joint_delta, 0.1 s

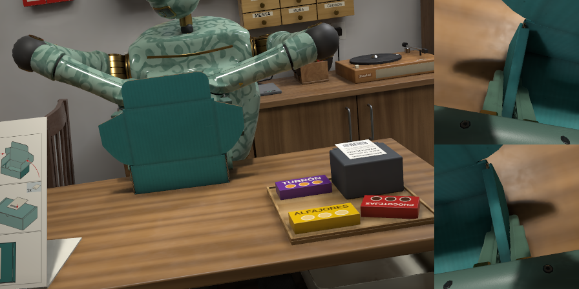R joints 134 35 -127 126 -135 72 78, 528 -157 867, 49 -1 -87, -2 -100 0, 10. L joints 116 24 -106 116 -143 92 70, 534 62 867, 48 0 -87, 0 -100 0, 10. Torso joints 194. Base. Camera 1850 64 1300, -96 -1 -28, 3 99 -13

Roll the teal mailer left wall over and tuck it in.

R492499489510452499526499 L511501497511483507508515 T499 B500500500
